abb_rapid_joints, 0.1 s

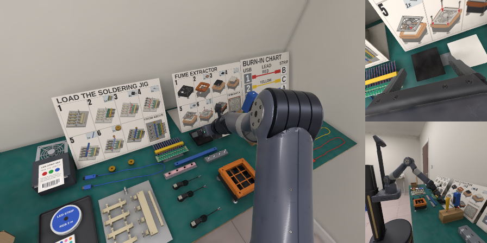R joints 32 60 70 45 24 -67, 650 -286 73, 59 -2 -81, -3 -100 0, 108. Torso joints 530. Base. Camera 189 133 701, 62 -39 -69, -46 -88 8
MoveAbsJ [31.6,59.8,70.2,45.1,24.5,-67.2], vmax, fine, tool0;
g_MoveTo 107.7;
Set_torso [530.0];
Set_base [0.0,0.0,0.0];

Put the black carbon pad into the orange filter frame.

MoveAbsJ [31.5,61.2,69.2,45.8,24.5,-68.3], vmax, fine, tool0;
Set_base [-0.1,-0.1,0.0];
